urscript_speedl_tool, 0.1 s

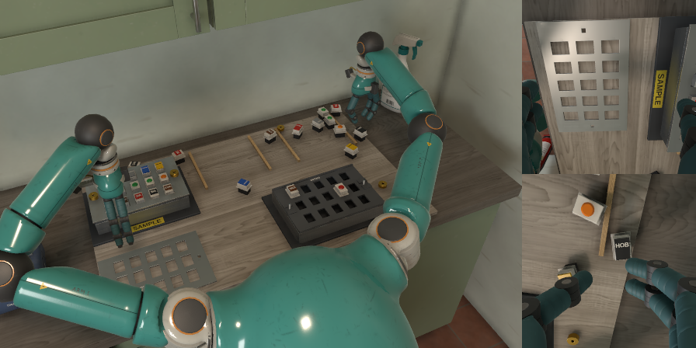R 279 860 1227, 0 100 -1, 82 1 57, 31, tips 0 -25 145, 12 23 146, -12 23 147. L -341 788 759, -1 100 0, -31 0 95, 126, tips 0 76 146, 12 -74 147, -12 -74 147. Base. Camera 1880, -2 66 75, 100 3 0

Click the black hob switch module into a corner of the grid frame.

speedl(in_tool([0.009, 0.036, 0.074, 0.01, 0.00, -0.07]), a=5) # right
rq_move(193) # right
set_thumb([0.000, 0.000, 0.000]) # right
set_index([0.000, 0.000, 0.000]) # right
set_middle([0.000, 0.000, 0.000]) # right
speedl(in_tool([0.000, 0.000, 0.000, 0.00, 0.00, 0.00]), a=5) # left
rq_move(1) # left
set_thumb([0.000, 0.000, 0.000]) # left
set_index([0.000, 0.000, 0.000]) # left
set_middle([0.000, 0.000, 0.000]) # left
set_base([0.000, 0.000, 0.00])
